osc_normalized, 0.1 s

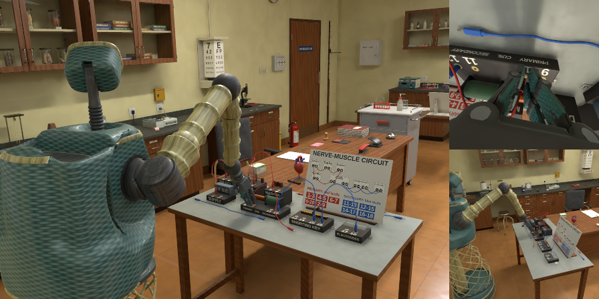R 865 -189 66, 42 -22 -88, 44 90 -2, 11. Base. Camera -907 -936 817, 87 43 -24, 44 -90 -4

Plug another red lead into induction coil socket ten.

[0.000, 0.000, 0.000, 0.023, 0.058, -0.001, 1.00, 0.000, 0.000, 0.000]
